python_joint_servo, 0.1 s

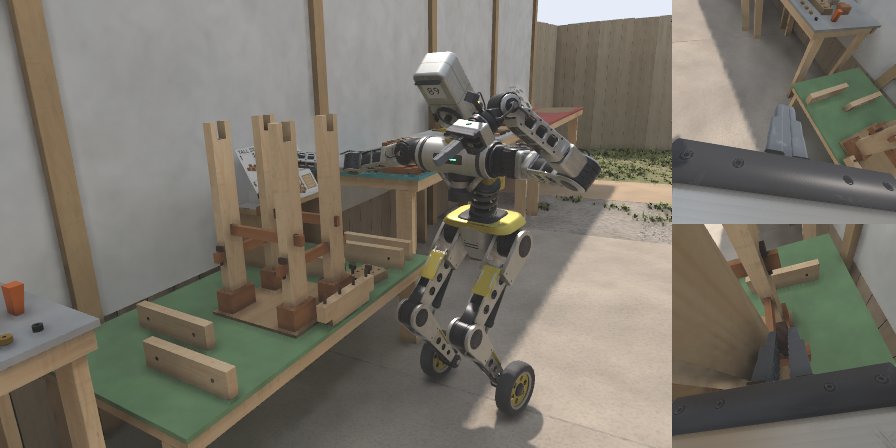R joints -1 75 25 50 -68 71 -66, 421 -684 392, 79 21 -57, 26 -97 0, 11. L joints 92 63 -53 93 84 -71 11, 566 323 640, 80 -29 -52, -32 -95 4, 0. Torso joints 246. Base. Camera 1524 1073 846, -62 -73 -28, -75 66 -5
right.servo_j([-0.014, 1.313, 0.430, 0.872, -1.185, 1.239, -1.147])
right.gripper.move(0.011)
left.servo_j([1.611, 1.106, -0.926, 1.616, 1.460, -1.244, 0.197])
left.gripper.move(0.000)
torso.move(0.246)
base.move(0.000, 0.000, 0.000)

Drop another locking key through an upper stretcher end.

right.servo_j([-0.007, 1.285, 0.410, 0.860, -1.185, 1.222, -1.178])
right.gripper.move(0.000)
